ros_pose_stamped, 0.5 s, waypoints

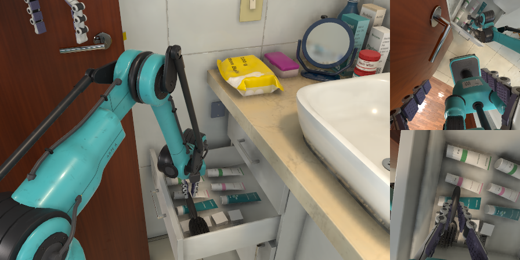R 625 -111 497, 13 12 -98, 71 -70 1, 15. L 406 97 1079, 0 0 -100, 0 -100 0, 116. Camera -113 -530 1349, 72 39 -57, 48 -88 0
right_pose: {position: {x: 0.6245, y: -0.1107, z: 0.4972}, orientation: {x: -0.919, y: -0.383, z: -0.084, w: 0.032}}
right_gripper: {position: 0.0148}
left_pose: {position: {x: 0.4061, y: 0.0970, z: 1.0794}, orientation: {x: -1.000, y: 0.000, z: 0.001, w: 0.000}}
left_gripper: {position: 0.1160}

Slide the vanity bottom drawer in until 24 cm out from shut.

right_pose: {position: {x: 0.5830, y: -0.0689, z: 0.5967}, orientation: {x: -0.922, y: -0.384, z: -0.054, w: -0.019}}
right_gripper: {position: 0.0006}
left_pose: {position: {x: 0.4059, y: 0.0970, z: 1.0795}, orientation: {x: -1.000, y: 0.000, z: 0.000, w: 0.000}}
